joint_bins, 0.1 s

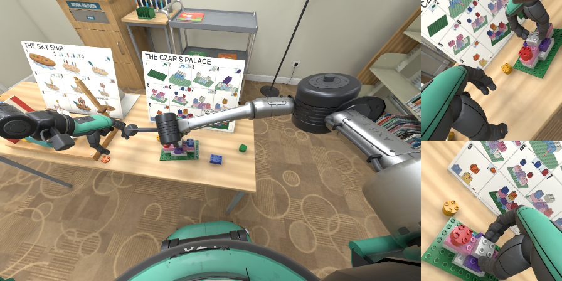R joints 87 13 -102 100 -141 81 -79, 474 75 76, 1 3 -100, 100 -7 1, 30, tips 16 22 124, 22 67 126, 8 67 125, -10 43 56, -22 42 51. L joints 28 86 -33 124 80 -45 2, 441 270 132, -1 -1 -100, -82 57 0, 58, tips 15 -10 124, 23 -83 125, 6 -83 125, -10 -40 66, -21 -40 59. Torso joints 228. Base. Camera 140 -9 528, 57 -8 -82, -12 -99 2

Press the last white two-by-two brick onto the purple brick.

135 137 133 134 135 129 122 99 128 126 128 128 132 128 128 131 128 128 127 129 128 128 128 135 108 128 121 122 112 120 154 128 128 128 128 128 128 128 128 128 128 128 128 128 128 128 128 128 128 128
